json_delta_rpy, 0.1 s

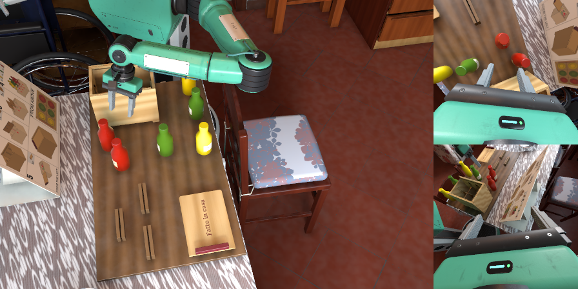R 426 -343 377, 35 68 -64, 88 -48 -2, 110. L 498 132 217, 25 -7 -97, -3 -100 6, 54. Base. Camera 1305 710 1281, -58 -19 -79, -33 94 2

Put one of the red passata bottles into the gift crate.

{"left": {"position": {"x": 13.2, "y": 3.7, "z": -2.5}, "rotation": {"roll": 0.8, "pitch": -1.2, "yaw": -2.6}}}
